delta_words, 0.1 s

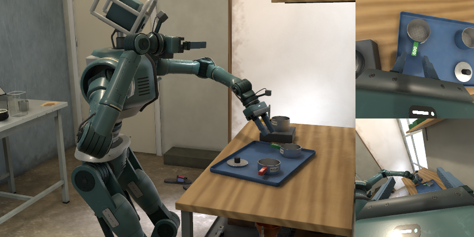R 32 146 1458, 74 7 67, 67 4 -74, 110. L 353 541 1769, 45 80 -41, -67 0 -74, 42. Base. Camera 626, -1 26 97, 100 3 0

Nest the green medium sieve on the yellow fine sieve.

L right 2 down 3 near 1 tipaway 0
